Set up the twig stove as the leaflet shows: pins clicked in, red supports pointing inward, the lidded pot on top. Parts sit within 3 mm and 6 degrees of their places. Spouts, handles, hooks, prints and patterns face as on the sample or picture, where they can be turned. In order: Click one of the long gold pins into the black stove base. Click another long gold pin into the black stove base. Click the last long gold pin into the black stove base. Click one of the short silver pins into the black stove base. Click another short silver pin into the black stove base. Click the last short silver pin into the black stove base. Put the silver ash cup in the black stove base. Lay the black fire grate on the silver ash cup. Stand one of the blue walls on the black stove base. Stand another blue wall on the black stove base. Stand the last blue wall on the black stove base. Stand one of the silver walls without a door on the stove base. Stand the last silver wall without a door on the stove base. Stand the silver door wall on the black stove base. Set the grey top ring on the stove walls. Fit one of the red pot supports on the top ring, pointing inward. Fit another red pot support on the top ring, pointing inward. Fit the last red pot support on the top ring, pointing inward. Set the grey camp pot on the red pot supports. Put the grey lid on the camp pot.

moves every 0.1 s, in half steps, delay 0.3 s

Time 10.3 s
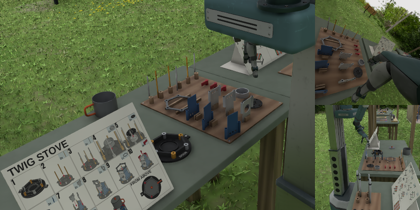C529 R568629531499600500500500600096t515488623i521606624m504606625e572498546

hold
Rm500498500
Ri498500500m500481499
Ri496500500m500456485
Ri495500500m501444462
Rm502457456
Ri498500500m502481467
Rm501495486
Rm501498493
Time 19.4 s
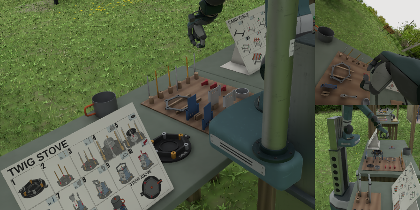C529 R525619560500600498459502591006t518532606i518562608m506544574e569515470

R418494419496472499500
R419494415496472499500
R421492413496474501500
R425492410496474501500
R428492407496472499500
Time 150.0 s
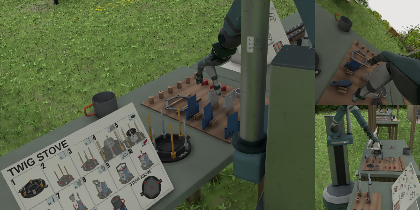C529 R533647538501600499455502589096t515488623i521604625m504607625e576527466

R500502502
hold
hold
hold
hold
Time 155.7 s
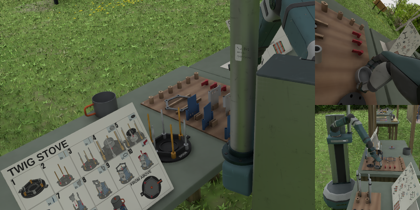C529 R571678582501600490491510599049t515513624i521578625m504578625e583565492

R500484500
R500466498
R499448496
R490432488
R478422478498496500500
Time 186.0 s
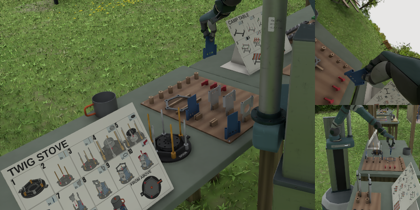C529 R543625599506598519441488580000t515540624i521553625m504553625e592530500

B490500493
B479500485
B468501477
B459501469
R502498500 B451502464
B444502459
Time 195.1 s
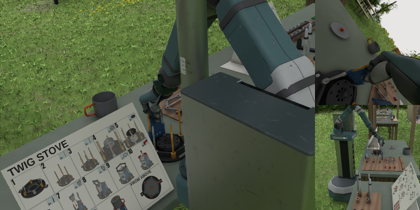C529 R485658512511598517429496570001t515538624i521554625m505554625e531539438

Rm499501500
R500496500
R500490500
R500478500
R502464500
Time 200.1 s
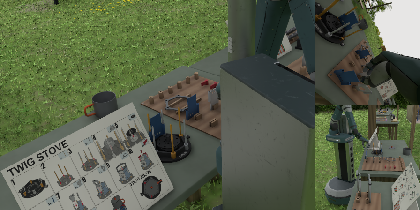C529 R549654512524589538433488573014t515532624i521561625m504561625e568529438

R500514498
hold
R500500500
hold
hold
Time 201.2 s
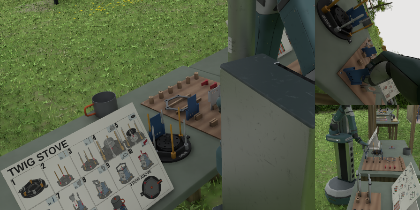C529 R549664512524589538433488573006t515536624i521557626m504557625e566535446

Rt500501499i500498499m500500499
R500494500t501505498i499496498m500500499
R500488500t501510496i499494497m500499498
R500472498t501511496m501497498
R498456498
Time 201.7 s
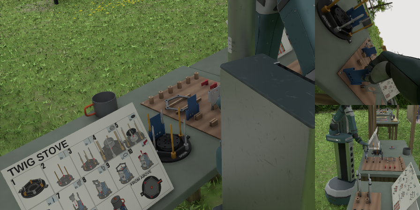C529 R549664512525589538433488573000t515538625i522553626m504553625e566535446

R488442500500498500500
R476430502500494500500t501509497i499494498m500497499
R462422505500492500500
R452420505500490500500
R448422505500490500500
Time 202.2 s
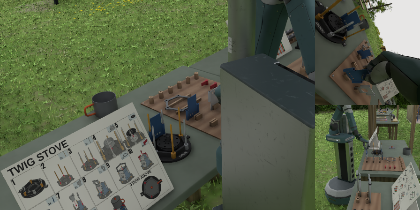C529 R547653512524589538432487572000t515540624i521552625m505553624e567529439

R448426505500490500500
R454436504500492500500
R464450503500492500500
R476468502
R486484501
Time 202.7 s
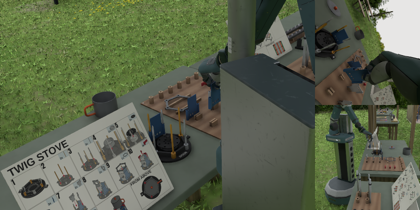C529 R534632514520589540425488565000t515540624i520552625m504553625e569521423

R494494499
R498498498500500500500
hold
hold
hold
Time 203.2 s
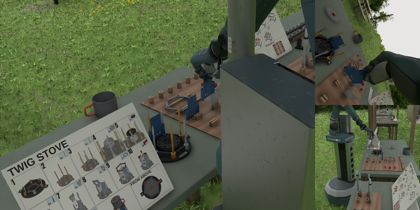C529 R529626514519589541423488563000t515540624i520552625m504553625e569519419

B504500505
B512500515
B520500526
B528501534
R500500500 B535501543
B542502551
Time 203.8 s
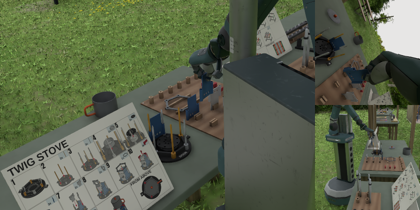C529 R528626514518589541421488561000t515540624i520552625m504553625e571519420

B548502559
R500500500 B553503566
B557504572
B559504575
B561504576
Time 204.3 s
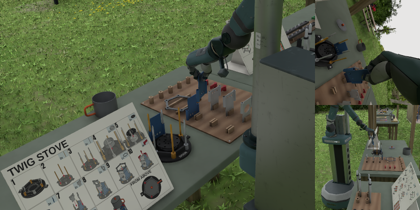C529 R524626514510589544411488544000t515540624i520552625m504553625e583519429

R498500498500500500500 B562505578
B562505579
B560504575
R500500500 B558504572
B554504569
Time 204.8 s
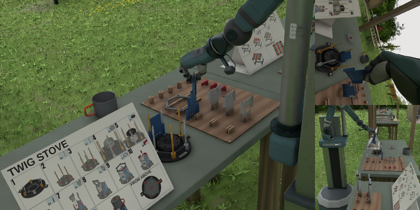C529 R518626512496589545402487516000t515540624i520552625m504553625e598520448

R500500500 B549504562
B544503554
B538502545
B530502537
R500500500 B522501529
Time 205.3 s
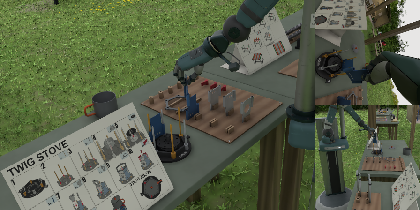C529 R513626509484589542401487490000t515540624i520552625m504553625e608519469

B515501518
B507501508
hold
hold
hold
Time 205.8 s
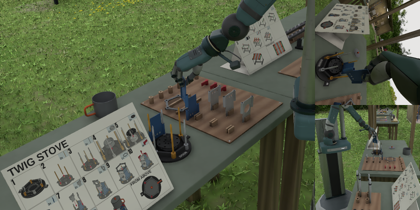C529 R511626509480589540403488479000t515540624i520552625m504553625e610520481

hold
hold
hold
hold
hold
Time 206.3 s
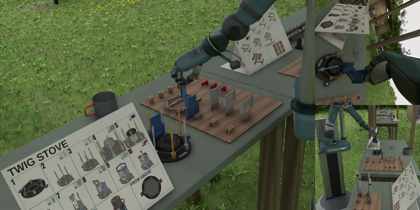C529 R511626509480589540403488479000t515540624i520552625m504553625e610520481

R497500496 B500500500
R493500493500498498500
R488502488501496494500
R485504484501494494500
R487510484501494494500
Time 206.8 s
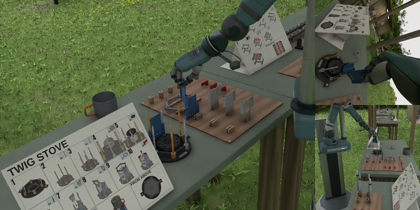C529 R511626508480589540403488479000t515540624i520552625m504553625e610520481

R490514488
R493512493500498498500
R497506496
hold
hold
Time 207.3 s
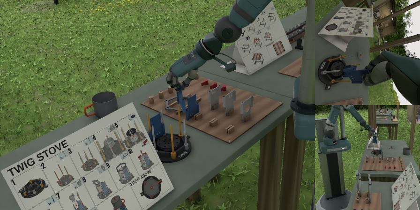C529 R507629505483590540404493474000t515540624i520552625m504553625e606521481

hold
R500504500
R502506500
R502512500502498500500
R500516500
R500520498
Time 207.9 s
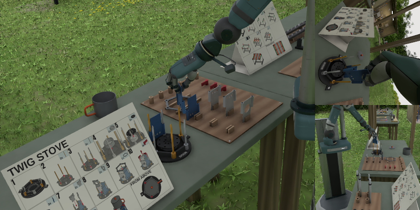C529 R507629505483590539404493474000t515540624i520552625m504553625e605521481

R500520498
R500518500
R500516500
R500512500
R502506500
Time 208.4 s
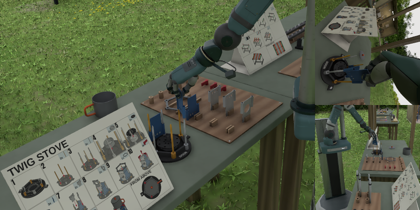C529 R507634504483590540404493473000t515540624i520552625m504553625e602523481

hold
R500500500
Rt500509497
hold
hold
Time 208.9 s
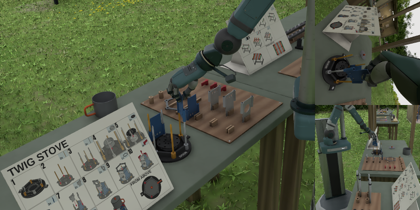C529 R507637504482590540404493473000t515540624i520552625m504553625e601524482

R500504500
R500510500500500498500
R500522500
R500534500502498498500
R502548498
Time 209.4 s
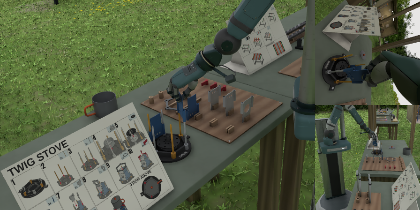C529 R507637504482590540404493473000t515540624i520552625m504553625e600524482

R500556498500500498500
R500560500
R502556500
R502546500
R502534500
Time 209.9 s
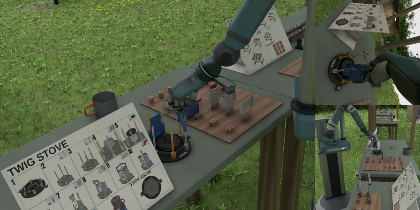C529 R507648504484590540404495472000t514540624i520552625m504553625e593528484

R500520498
R500510498
hold
hold
R502500500t501506498i500495498m500498499
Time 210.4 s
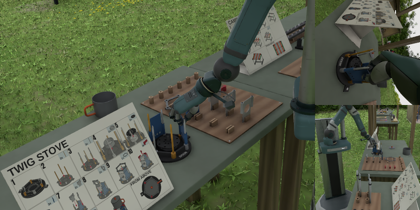C529 R507659504484590540404495473000t514540624i520552625m504553625e585534485

Rt500502500i500498500m500499500
Rt500499500i500501500m500501500
Rt500497500i500503500m500503500
Rt500495500i500506500m500505500
Rt501493500i500509499m500507500
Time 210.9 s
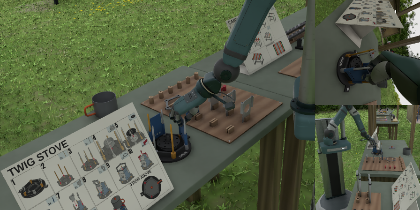C529 R507659504484590540404495473000t514540624i521553626m504553625e584535485

Rt501495500i500507499
Rt501498500i500503500
hold
R500494500
R500484500
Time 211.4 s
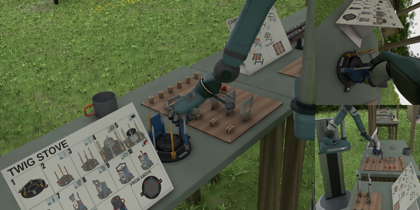C529 R507659504484590540404495473013t515533624i521561625m504560625e584535485

R500468500
R500454500i501500500
R500436502498502500500
R503426506496504501500
R505440515492512503500
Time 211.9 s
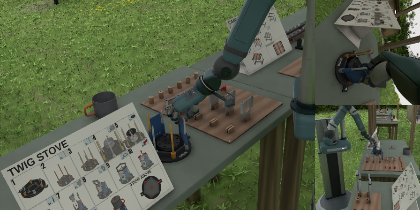C529 R507656504484590540404495473014t515533624i521561626m504561625e587533485

R507462525485522505500
R506480531481526506500
R508488533481528506500
R510496533481528506500
R510500533481526506500
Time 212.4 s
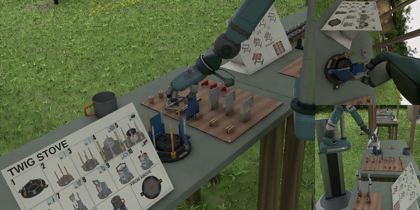C529 R508641507486592535402492482014t515533624i521561626m504561625e598525484

R508502535481528506500
R508502535481528508500
R510502533483526507500
R510502533483526507500
R510504535481528508500
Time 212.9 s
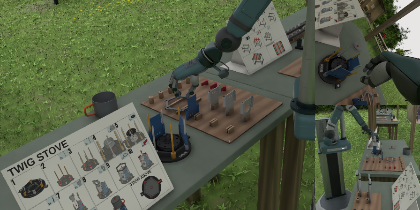C529 R510640516488597519402485514014t515533624i521561626m504561625e600525487

R512504534481528508500
R512504534481528510500
R510502533483528509500
R510502533483526509500
R512504534483526509500
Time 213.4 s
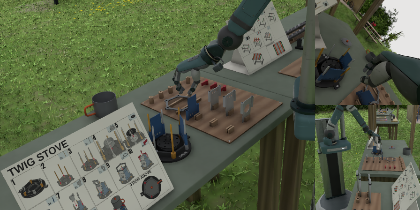C529 R513641523485599507409483538014t515533624i521561626m504561625e600525490

R512504534481528510500
R512504532481526510500
R511504526485522509500
R508504521489518506500
R505502515492512503500
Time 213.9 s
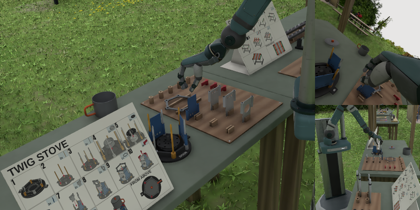C529 R515641531476597495424485563014t515533624i521561626m504561625e600526494

R504500509496506503500
hold
hold
hold
B501500500
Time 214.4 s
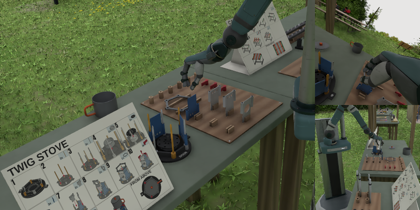C529 R516642536470595489435488575014t515533624i521561626m504561625e600527496

B510500503
B525500508
B537500511
B540500512
B532500510
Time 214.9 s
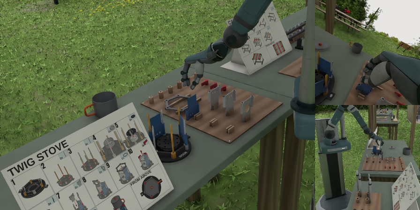C529 R517642537470595490434487574014t515533624i521561626m504561625e600527497

B517500506
hold
hold
hold
hold
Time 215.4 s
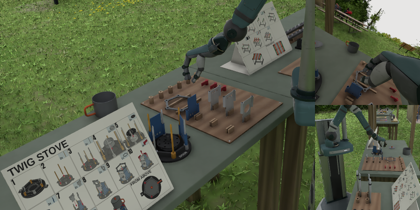C529 R519642549470595488432488572014t515533624i521561626m504561625e604527512

hold
hold
hold
hold
hold
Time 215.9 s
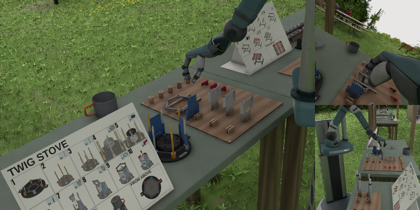C529 R519642549470595488432488572014t515533624i521561626m504561625e604527512

R500506500
R500516500
R500534500
R502552500
R502564500
R500568500
R500556500
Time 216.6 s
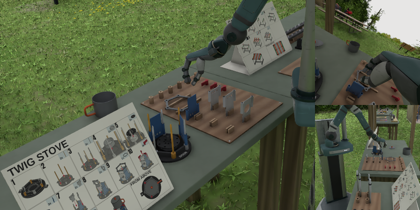C529 R519646549470595488432488572014t515533624i521561626m504561625e601529513

R502542500
R502526500
R500512500
R500504500
hold
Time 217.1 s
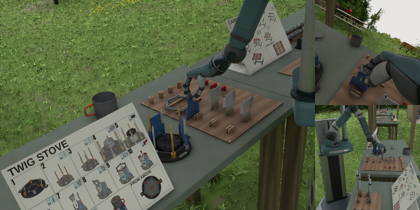C529 R519662549470595488432488572014t515533624i521561626m504561625e591537518

hold
Rt500504500i500495500m500496500
hold
Rt500504500i500494500m500496500
Rt500504500i500494499m500496500
Rt500504500i500494499m500496500
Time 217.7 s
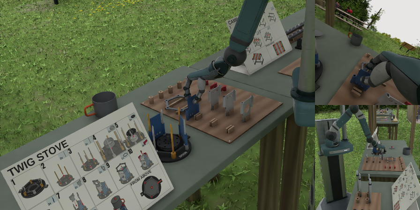C529 R519663549470595488432488572010t515534624i522559626m504559625e590539519

Rt500504500i500495500m500496500
Rt500499500i499500500m500496500
Rt500503499i499499499m500500499
Rt501507497i499496497m500500499
Rt501512496i500494497m500499499
